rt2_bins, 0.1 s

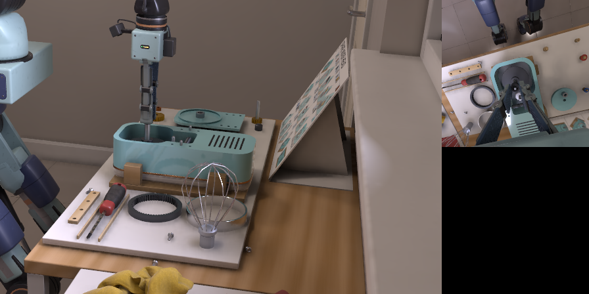R 396 -86 885, -1 0 -100, 4 100 0, 20. Base. Camera 687 -1519 1366, -8 93 -35, 99 11 6

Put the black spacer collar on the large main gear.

0 128 128 124 128 128 128 226 128 128 128
